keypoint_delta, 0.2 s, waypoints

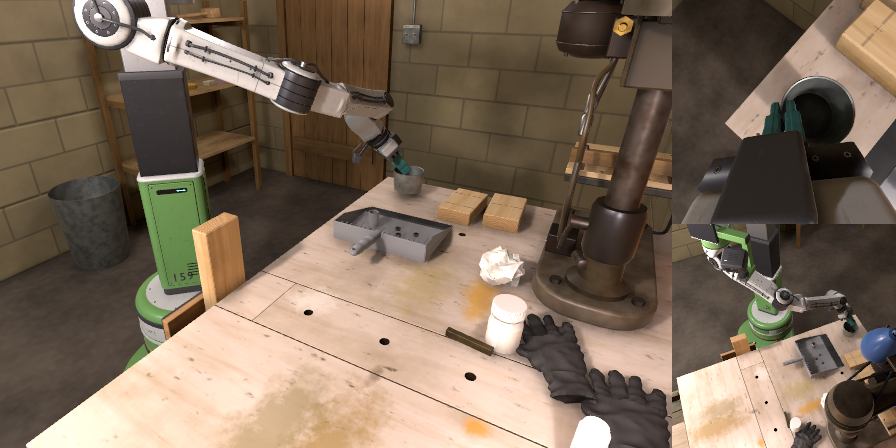R 208 476 1296, 63 77 15, 31 -7 -95, 9. Camera 546, 0 46 89, 100 0 0

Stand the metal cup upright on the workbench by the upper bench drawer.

R498510496503500491498501508
